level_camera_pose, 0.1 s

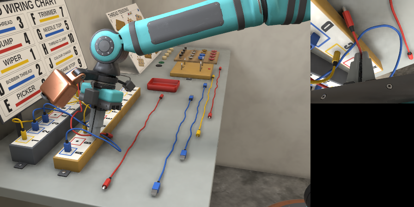R -158 399 703, -20 94 -27, 80 0 -60, 3. Base. Camera 455, 0 41 91, 100 0 0
R460600426480594473580500440003 B500500500

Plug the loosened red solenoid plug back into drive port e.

R460600426480594473580500440000
